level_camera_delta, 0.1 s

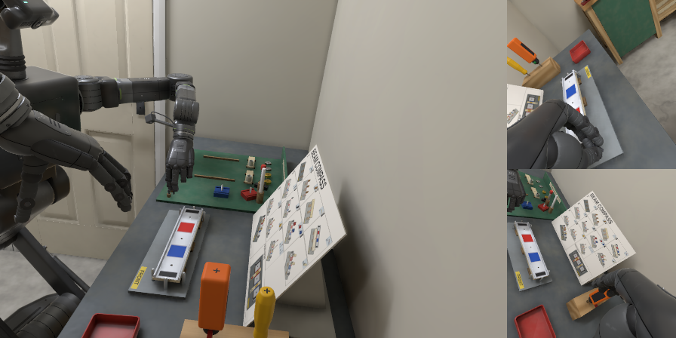R -214 267 394, 0 100 0, 84 0 54, 96, tips 15 -12 123, 21 106 124, 4 106 125, -13 107 122, -28 104 102. L -180 498 884, -1 100 1, -4 -1 100, 0, tips 15 -41 125, 24 -54 126, 6 -56 126, -10 -41 62, -21 -40 56. Base. Camera 593, 5 43 90, 99 -11 0

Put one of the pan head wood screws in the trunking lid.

R500500500500500500500t500500500 L511499445499502499500t500496499i500501500m500502499r500501501l500500500 B500500500
